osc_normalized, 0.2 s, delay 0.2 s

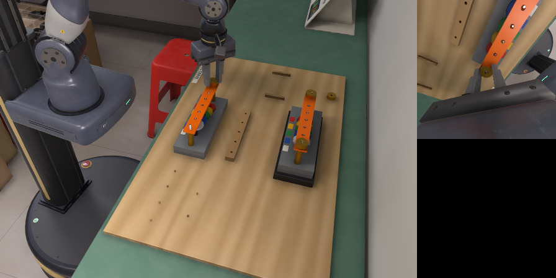R 439 148 911, 0 0 -100, -62 -78 0, 27. Base. Camera 773 -647 1521, -29 66 -70, 92 40 0

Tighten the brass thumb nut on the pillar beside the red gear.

[0.004, 0.001, -0.001, -0.011, 0.013, -0.664, 1.00, 0.000, 0.000, 0.000]
